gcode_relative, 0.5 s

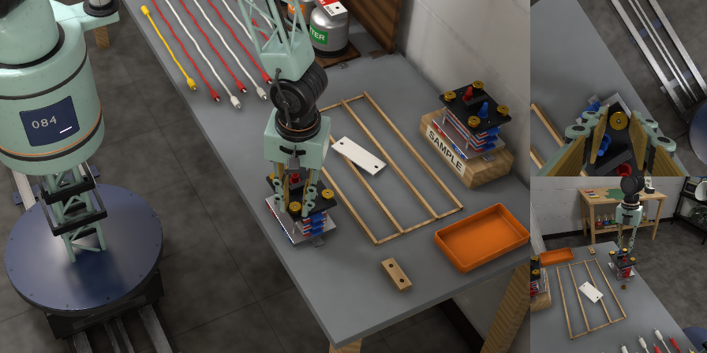R 618 406 128, 0 0 -100, -67 -75 0, 35. Base. Camera 1538 -120 1428, -59 29 -75, 45 89 -1

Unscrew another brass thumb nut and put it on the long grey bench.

G91 G1 X0.0 Y0.0 Z0.0 A0.0 B0.0 C0.0 S14.7
